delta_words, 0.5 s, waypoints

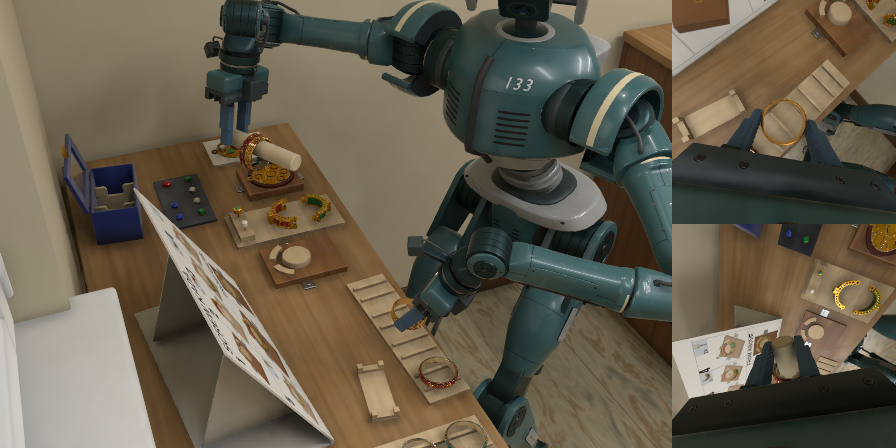R -186 733 1240, -13 98 -17, 59 21 78, 29. L 120 922 986, -48 83 29, 51 -1 86, 60. Base. Camera 1007, 0 60 80, 100 1 0

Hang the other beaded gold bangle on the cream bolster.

R right 0 tipaway 0 close 28 L left 66 up 74 away 58 tipaway 18 cw 2 tipleft 27 close 11 B500500500
